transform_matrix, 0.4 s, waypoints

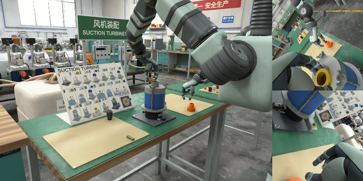R 437 -211 79, 1 -1 -100, 88 48 0, 9, tips 12 24 104, 13 55 105, 5 37 62, -8 34 56. L 487 50 222, 0 0 -100, 4 100 0, 33, tips 13 -16 104, 20 -61 105, 6 -62 105, -8 -36 47. Base. Camera -164 769 416, 70 -67 -26, -69 -73 1
right matrix: -0.477 0.879 0.009 0.437 0.879 0.477 -0.013 -0.211 -0.016 0.002 -1.000 0.079; gripper: 0.009; thumb: 0.012 0.024 0.104; index: 0.013 0.055 0.105; middle: 0.005 0.037 0.062; ring: -0.008 0.034 0.056
left matrix: -0.999 0.039 0.002 0.487 0.039 0.999 0.002 0.050 -0.002 0.002 -1.000 0.222; gripper: 0.033; thumb: 0.013 -0.016 0.104; index: 0.020 -0.061 0.105; middle: 0.006 -0.062 0.105; ring: -0.008 -0.036 0.047
base: 0.000 0.000 0.000

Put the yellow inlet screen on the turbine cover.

right index: 0.013 0.054 0.105; ring: -0.008 0.034 0.055
left matrix: -0.999 0.039 0.003 0.497 0.039 0.999 -0.002 0.005 -0.003 -0.002 -1.000 0.223; gripper: 0.018; thumb: 0.014 -0.032 0.101; index: 0.019 -0.054 0.104; middle: 0.005 -0.054 0.103; ring: -0.008 -0.035 0.048
